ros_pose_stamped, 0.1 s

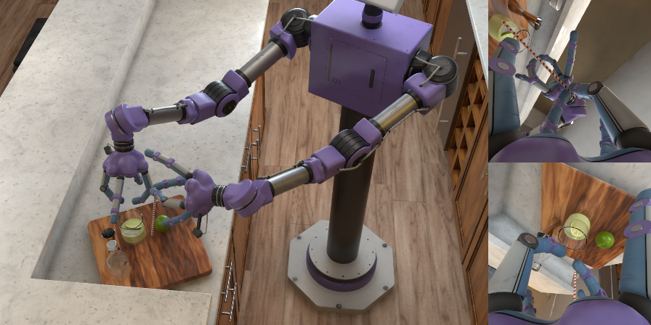R 840 -377 180, 36 20 -91, -49 87 0, 23, tips 0 -21 163, 140 0 163, 0 22 163, -146 0 158. L 829 -242 318, 30 -94 -16, 94 27 20, 1, tips 0 11 179, 122 0 174, 0 -10 179, -122 0 174. Camera 1589 645 1605, -55 -42 -72, -57 82 -4
right_pose: {position: {x: 0.8404, y: -0.3771, z: 0.1798}, orientation: {x: -0.249, y: 0.945, z: 0.053, w: 0.203}}
right_gripper: {position: 0.0233}
right_thumb: {thumb_x: 0.0000, thumb_y: -0.0213, thumb_z: 0.1629}
right_index: {index_x: 0.1398, index_y: 0.0000, index_z: 0.1629}
right_middle: {middle_x: -0.0002, middle_y: 0.0216, middle_z: 0.1627}
right_ring: {ring_x: -0.1456, ring_y: 0.0000, ring_z: 0.1577}
left_pose: {position: {x: 0.8295, y: -0.2417, z: 0.3184}, orientation: {x: 0.510, y: 0.565, z: -0.326, w: 0.561}}
left_gripper: {position: 0.0011}
left_thumb: {thumb_x: 0.0000, thumb_y: 0.0108, thumb_z: 0.1788}
left_index: {index_x: 0.1218, index_y: 0.0000, index_z: 0.1742}
left_middle: {middle_x: -0.0001, middle_y: -0.0099, middle_z: 0.1792}
left_ring: {ring_x: -0.1218, ring_y: 0.0000, ring_z: 0.1742}

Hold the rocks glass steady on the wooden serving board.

right_pose: {position: {x: 0.8405, y: -0.3772, z: 0.1799}, orientation: {x: -0.251, y: 0.945, z: 0.053, w: 0.203}}
right_gripper: {position: 0.0231}
right_thumb: {thumb_x: 0.0000, thumb_y: -0.0210, thumb_z: 0.1622}
right_index: {index_x: 0.1455, index_y: 0.0000, index_z: 0.1572}
right_middle: {middle_x: -0.0002, middle_y: 0.0217, middle_z: 0.1626}
right_ring: {ring_x: -0.1450, ring_y: 0.0000, ring_z: 0.1579}
left_pose: {position: {x: 0.8285, y: -0.2493, z: 0.3280}, orientation: {x: 0.487, y: 0.595, z: -0.356, w: 0.531}}
left_gripper: {position: 0.0000}
left_thumb: {thumb_x: 0.0000, thumb_y: 0.0055, thumb_z: 0.1760}
left_index: {index_x: 0.1219, index_y: 0.0000, index_z: 0.1742}
left_middle: {middle_x: 0.0000, middle_y: -0.0018, middle_z: 0.1743}
left_ring: {ring_x: -0.1219, ring_y: 0.0000, ring_z: 0.1742}
